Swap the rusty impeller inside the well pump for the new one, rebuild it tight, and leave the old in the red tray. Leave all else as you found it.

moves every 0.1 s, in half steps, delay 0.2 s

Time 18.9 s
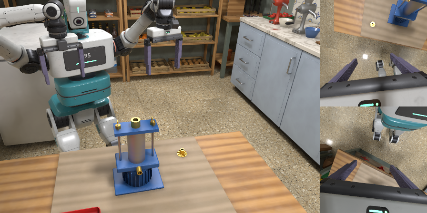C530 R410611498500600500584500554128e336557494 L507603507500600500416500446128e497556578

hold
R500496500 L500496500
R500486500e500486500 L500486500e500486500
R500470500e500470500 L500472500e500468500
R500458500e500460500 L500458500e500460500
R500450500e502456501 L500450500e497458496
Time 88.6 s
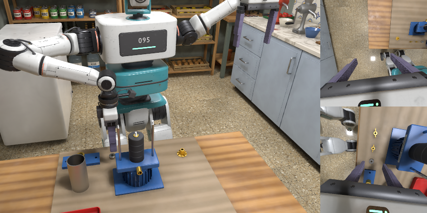C530 R460656456500600499522499402068e388569453 L589571497500600500407500464128e600535564

R531402469
R530402468
R529402470e528454503
R531402471e534452504
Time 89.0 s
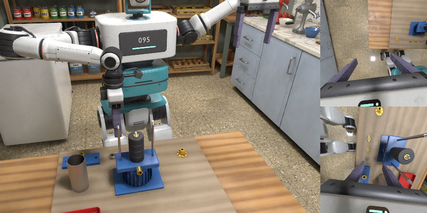C530 R467634449500600500522500402068e391560453 L589571497500600500407500464128e600535564

R538412461
R549434447
R558472439
R556520443
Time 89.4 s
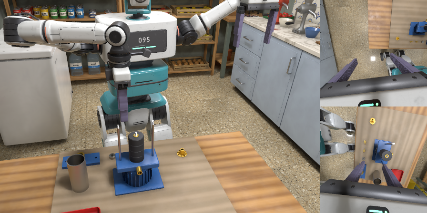C530 R475614440500600500522500402068e399551453 L589571497500600500407500464128e600535564

R540558457
R517578480
R503578495e503528490
R500562500e498520495
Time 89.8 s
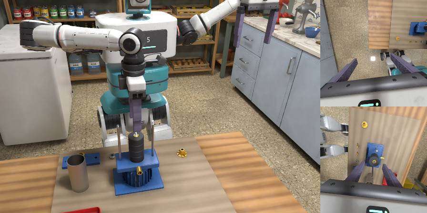C530 R485619430500600500522501402068e412552449 L589571497500600500407500464128e600535564

R500540500
R498518499
hold
R500500500
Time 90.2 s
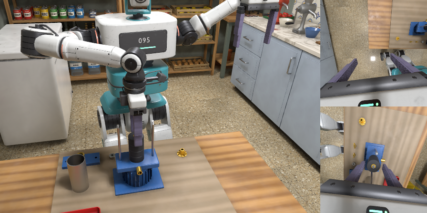C530 R485631430500600500522500402068e412557448 L589571497500600500407500464128e600536564

hold
hold
R500514500
R500528500
R500532500
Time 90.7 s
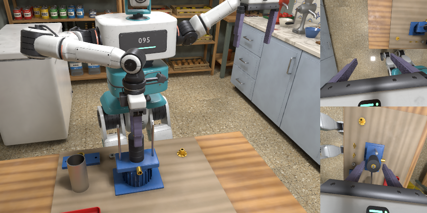C530 R485631430500600500522500402068e412558448 L589571497500600500407500464128e600536564

R500530500
R499518502
R500506500
hold
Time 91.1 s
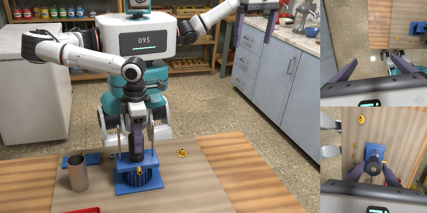C530 R485638430500600500522500402068e412561447 L589571497500600500407500464128e600536564

R500500500500500500460
R500500500500500500460
R500500500500500500460
hold
R500500500500500500460
R500500500500500500490
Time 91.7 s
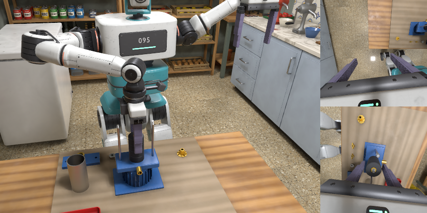C530 R485638430500600500522500402056e412561447 L589571497500600500407500464128e600536564

R500496500500500500490
R500472500500500500490
R500446500
R500436500
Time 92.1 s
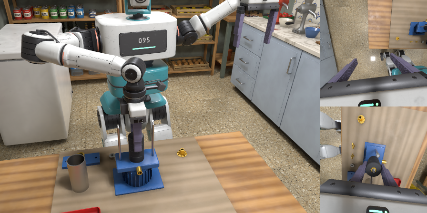C530 R485638430500600500522500402051e412561447 L589571497500600500407500464128e600536564

R500440500
R502462501
hold
hold
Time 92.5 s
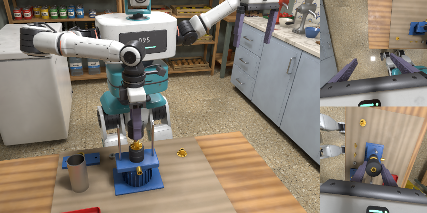C530 R485625430500600500522500402051e412556448 L589571497500600500407500464128e600536564

hold
R498522499
R498544499e500512496
R500554500
R500550500
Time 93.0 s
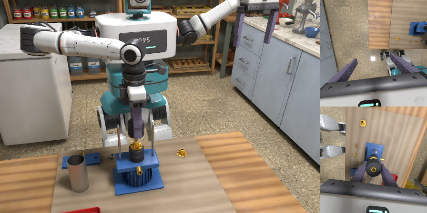C530 R485626430500600500522500402051e412556448 L589571497500600500407500464128e600535564

R500540500
R500526500500500500513
R500512500
hold
